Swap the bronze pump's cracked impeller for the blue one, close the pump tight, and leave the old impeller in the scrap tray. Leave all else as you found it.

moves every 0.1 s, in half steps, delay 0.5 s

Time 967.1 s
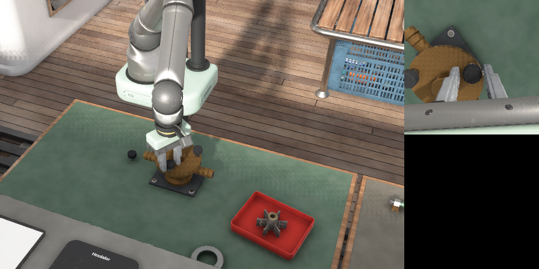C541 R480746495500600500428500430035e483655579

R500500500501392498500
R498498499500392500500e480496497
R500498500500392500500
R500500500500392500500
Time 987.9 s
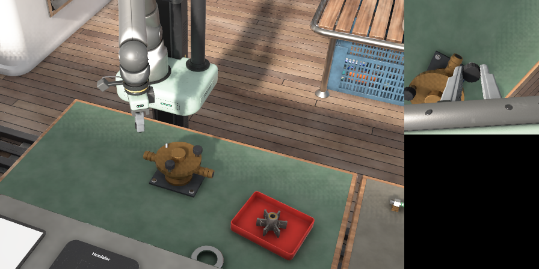C541 R458735524500600500466500594025e450635604

R520530494499424497500
R508518498500448500500
R502512501500458500500
R500512500500460500500
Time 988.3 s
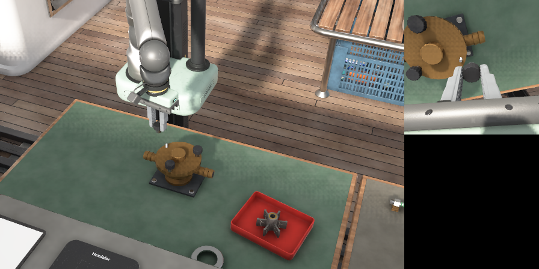C541 R472733520499600500409499541025e450637600

R500512500500462500500e459512482
R500508500500476500500e454512484
Re478506494
hold
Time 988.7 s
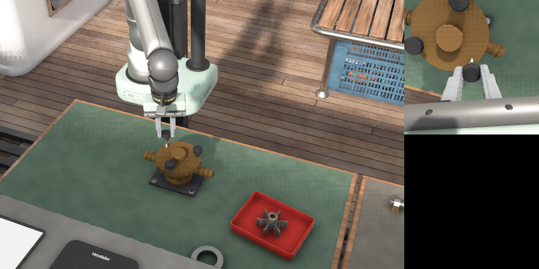C541 R476739518500600500401500489025e448639594

R500498500500500500500
hold
R500500500
R500506500
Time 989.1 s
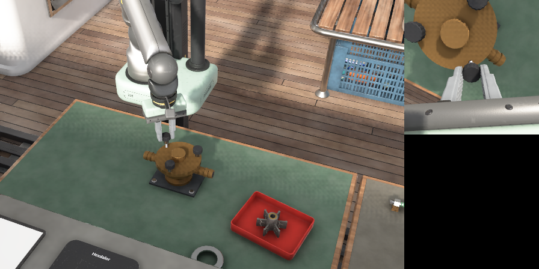C541 R475741518500600500406500467025e442641591

R500510500e491504492
R500512500
R500514500
R502514501
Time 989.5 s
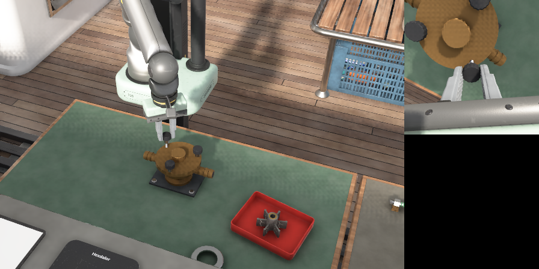C541 R476741519500600500406500466025e442641591

R500514500500504500500
R500510500500536500500
R500504500500576500500
R500504500500598500500
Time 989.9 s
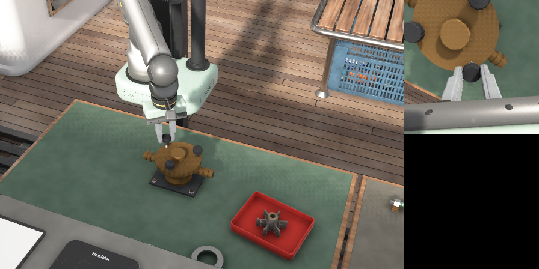C541 R476743519500600500406500467025e440642590

R500504500500606500500
R500504500500608500500
R500504500500610500500
R500504500500610500500
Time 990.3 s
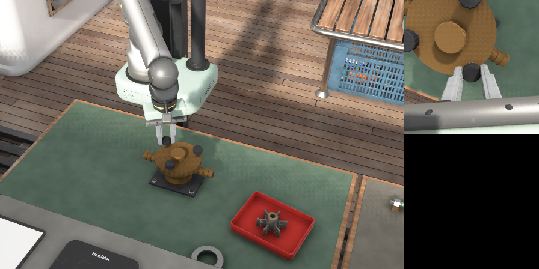C541 R476745519500600500401500486025e441642589

R500504500500610500500
R500504500500610500500
R500504500500610500500
R500504500500610500500
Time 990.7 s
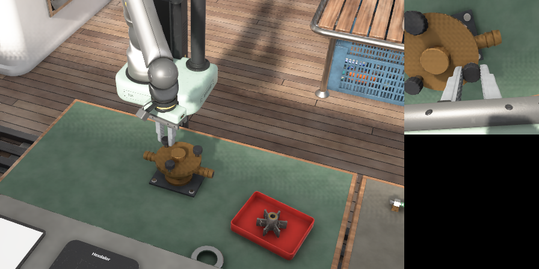C541 R476745519500600500421500561025e446641591

R500504500500610500500
R500504500500610500500
R500504500500608500500
R500504500500610500500
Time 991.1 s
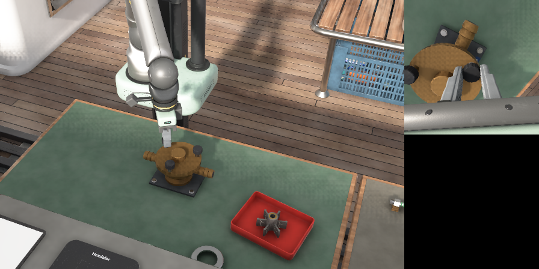C541 R476745519500600500492500600025e451640592

R500504500500610500500
R500504500500610500500
R500504500500610500500
R502504501500610500500
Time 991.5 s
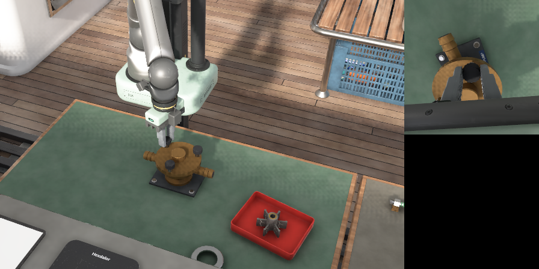C541 R476745518500600500568500573025e455639593

R502504501500610500500
R502504501500610500500
R502504501500608500500
R502504501500610500500
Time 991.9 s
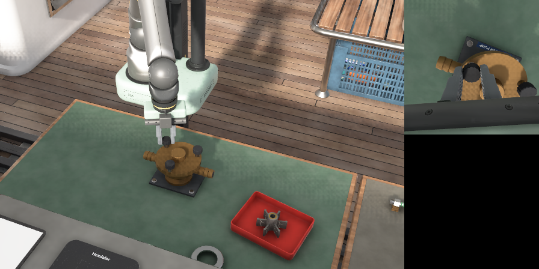C541 R476745518500600500600500499025e459639594

R502504501500610500500
R502504501500610500500
R502504501500610500500
R502504501500610500500
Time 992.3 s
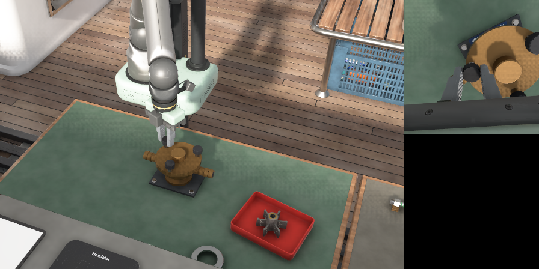C541 R476745518500600500566500425025e463639595

R502504501500608500500e528506503
R502504501500608500500
R502504501500608500500
R500504500500598500500
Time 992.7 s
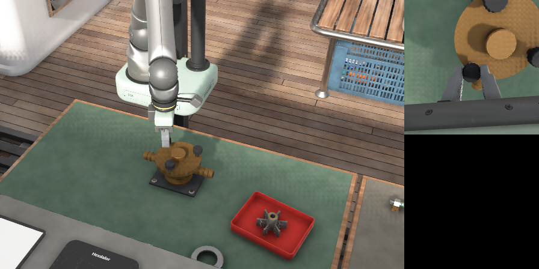C541 R476745519500600500489500401025e467640595

R500504500500586500500
R500504500500566500500e529506502
R500504500500532500500
hold
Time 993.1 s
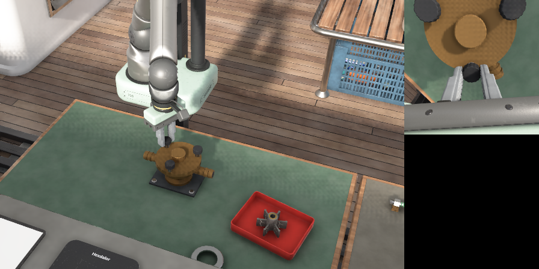C541 R476745519500600500420500440025e472640596

R500504500500502500500
hold
hold
R500504500500500500510
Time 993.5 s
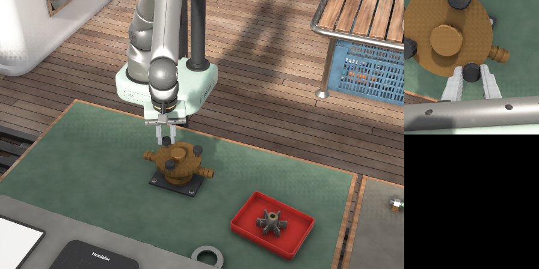C541 R476745519500600500400500492025e477641597

hold
hold
R500500500
R500500500500482500500
R500500500500444500500
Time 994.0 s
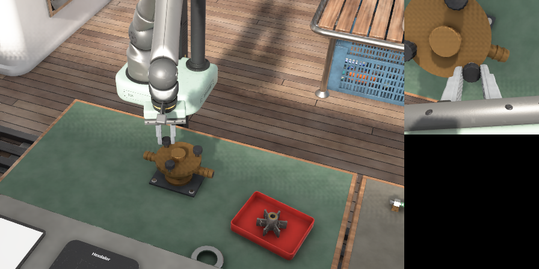C541 R476745519500600500400500493028e478641597

R500500500500412500500
R500500500500398500500
R500498500500394500500
R500498500500392500500
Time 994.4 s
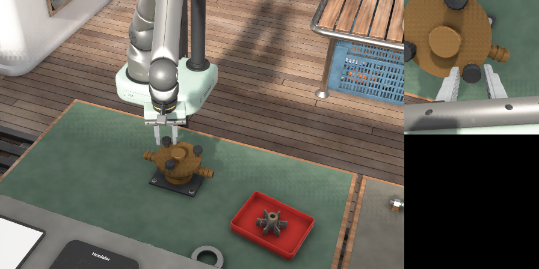C541 R476746519500600500400500491035e478642597

R500500500500392500500
R500500500501392498500
R500500500501392498500
R500500500500392500500
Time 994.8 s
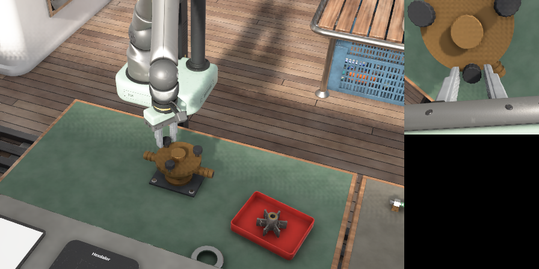C541 R476746519500600500427500431035e474641596

R500500500500392500500
R500500500500392500500
R500500500500392500500
R500500500500392500500
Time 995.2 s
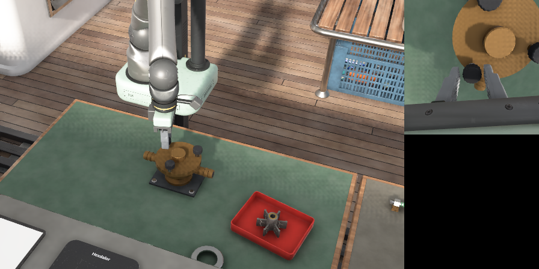C541 R476746519500600500502500400035e469640595

R500500500500392500500
R500500500501392498500
R500500500500392500500
R500500500500392500500
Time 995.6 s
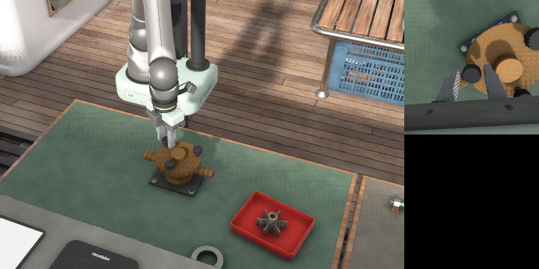C541 R476746519500600500575500434035e464639595

R500498500500392500500e490502497
R498500499500392500500
R502500501500392500500
R500500500500392500500
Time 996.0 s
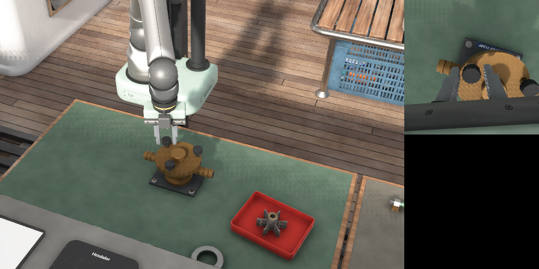C541 R476745519500600500599500511035e460639594

R500500500500392500500
R500500500500392500500
R500500500500392500500
R500500500500392500500
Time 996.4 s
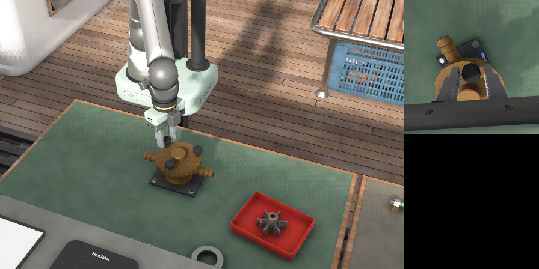C541 R476745519500600500558500581035e457639594

R500500500500392500500
R500500500500392500500
R500500500500392500500
R500500500500392500500
